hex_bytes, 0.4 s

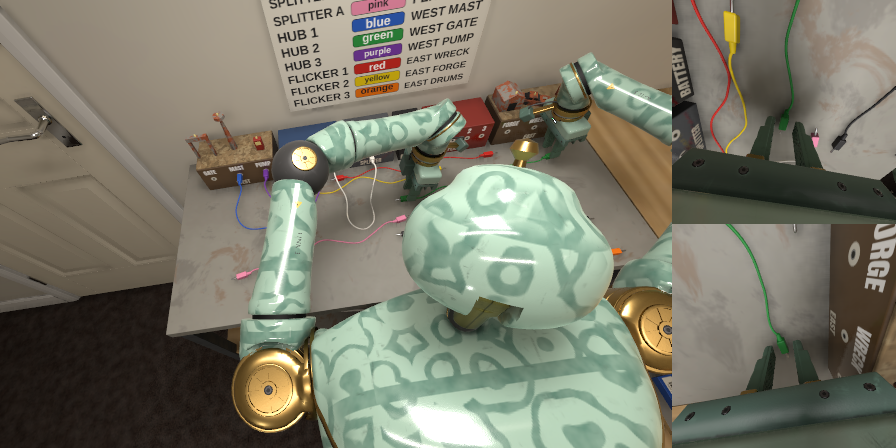R 484 658 581, 18 98 3, -15 0 99, 26. L 119 658 472, -17 98 -2, 12 0 -99, 26. Base. Camera 692, -8 86 51, 100 9 0

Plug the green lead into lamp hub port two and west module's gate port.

80D7E28837CD81E70EC347E480E89380A8177E1C39800800800
